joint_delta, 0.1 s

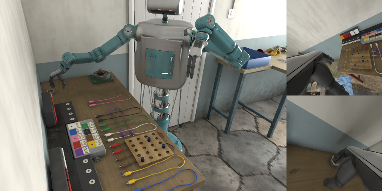R joints 19 50 3 87 15 -93 71, 432 -610 925, 1 3 -100, 17 -99 -3, 63, tips 15 8 124, 21 86 126, 4 86 125. L joints 83 50 -42 113 65 -107 46, 489 265 1215, 0 0 -100, -100 0 0, 96, tips 15 12 123, 21 -106 124, 4 -106 125. Torso joints 355. Base. Camera 1416 376 1578, -82 -31 -49, -36 93 3

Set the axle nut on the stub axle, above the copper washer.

R557489485397458508535501t500500500i500500500m500500500 B500500500
